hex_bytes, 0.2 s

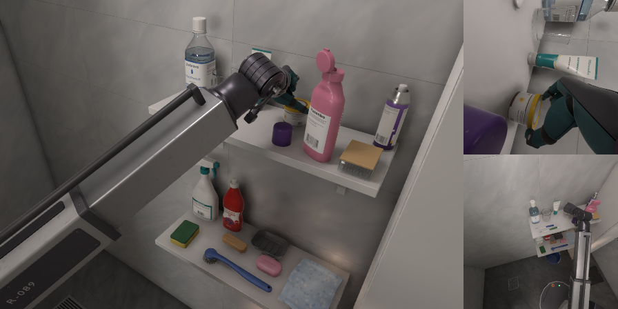R 178 346 769, 77 58 26, -29 -4 96, 38, tips 15 7 122, 15 87 123, 7 32 70, -8 28 64, -17 31 56. Camera 1753, 2 55 83, 100 -4 0

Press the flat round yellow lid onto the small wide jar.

81B80081881A85E7E1C0A800800800800800800800800800800800800800800800
